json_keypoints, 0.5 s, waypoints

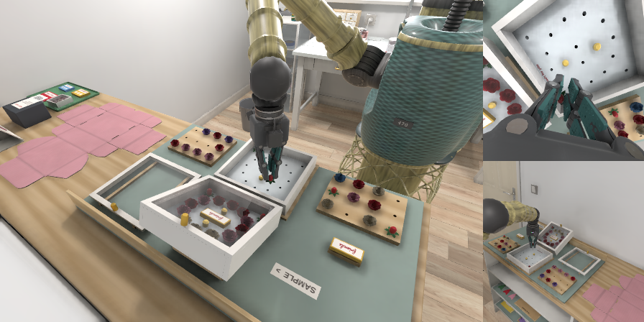R 734 -188 98, 5 6 -100, -81 58 0, 12. Base. Camera 1130 94 528, -56 -53 -64, -67 74 -4
{"arm": {"points": [727.6, -195.0, 217.4, 746.7, -197.0, 97.8, 720.4, -178.3, 97.7]}, "base": [0.0, 0.0, 0.000]}

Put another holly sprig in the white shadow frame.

{"arm": {"points": [732.8, -160.4, 185.5, 752.1, -161.7, 66.0, 726.1, -143.1, 65.8]}}
